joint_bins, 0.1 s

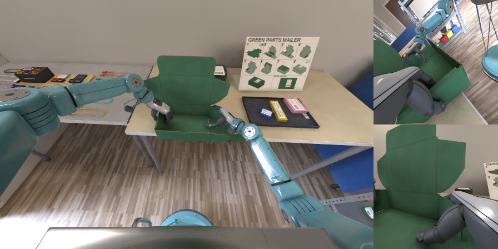R joints 22 17 -15 88 64 -32 -1, 589 -116 823, 27 73 -63, 93 -2 37, 69, tips 27 6 124, 19 92 125, 4 89 125. L joints 89 29 -98 68 117 -57 -64, 555 120 837, 0 7 -100, 3 100 7, 21, tips 16 -25 124, 21 -61 125, 5 -63 125. Torso joints 268. Base. Head 0 52. Camera 158 0 1316, 62 0 -79, 0 -100 0

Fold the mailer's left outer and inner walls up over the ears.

128 128 128 128 128 128 128 176 128 128 128 128 128 128 128 128 128 128 128 128 128 128 128 128 6 128 126 128 128 129 128 128 129 128 128 128 128 128 128 128
